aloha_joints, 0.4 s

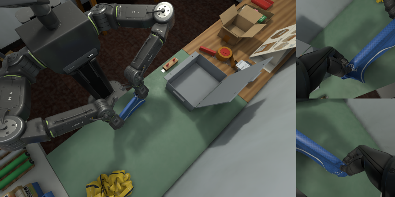R joints 103 28 -116 110 79 -64 78, 455 -55 182, -38 -5 -92, 92 12 -39, 1, tips 15 31 104, 17 45 105, 3 45 105, -11 41 102, -23 41 92. L joints 104 42 -117 123 73 -69 91, 419 126 182, -38 -5 -92, -92 -11 38, 0, tips 15 -31 104, 17 -44 105, 3 -43 104, -11 -39 103, -23 -40 92. Torso joints 780. Base. Camera 690 -35 951, -26 23 -94, 67 74 -1
[1.807, 0.741, -2.040, 2.153, 1.278, -1.211, 1.591, 0.00, 0.015, -0.031, 0.104, 0.017, -0.044, 0.105, 0.003, -0.043, 0.104, -0.011, -0.039, 0.103, -0.023, -0.040, 0.092, 1.800, 0.483, -2.026, 1.917, 1.385, -1.111, 1.355, 0.01, 0.015, 0.031, 0.104, 0.017, 0.045, 0.105, 0.003, 0.045, 0.105, -0.011, 0.041, 0.102, -0.023, 0.041, 0.092, 0.780, 0.000, 0.000, 0.000]

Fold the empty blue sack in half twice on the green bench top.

[1.776, 0.723, -2.047, 2.075, 1.266, -1.167, 1.498, 0.00, 0.014, -0.039, 0.101, 0.017, -0.039, 0.103, 0.003, -0.042, 0.104, -0.010, -0.038, 0.102, -0.023, -0.040, 0.092, 1.786, 0.469, -2.052, 1.901, 1.354, -1.096, 1.413, 0.00, 0.014, 0.039, 0.101, 0.017, 0.040, 0.103, 0.003, 0.043, 0.104, -0.011, 0.040, 0.102, -0.023, 0.041, 0.092, 0.781, 0.000, 0.000, 0.000]
